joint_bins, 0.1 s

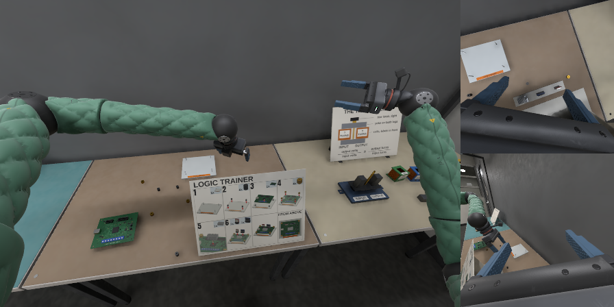R joints 27 42 1 105 -71 63 -57, 793 -370 477, 46 89 -7, 87 -43 23, 110. L joints 87 35 -101 118 -122 70 69, 719 8 237, 39 -15 -91, -35 -94 0, 110. Torso joints 800. Base. Camera 148 -1 765, 74 3 -67, 4 -100 0

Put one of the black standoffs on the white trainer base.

128 128 128 128 128 128 128 255 124 130 124 128 121 122 126 162 129 128 128 128
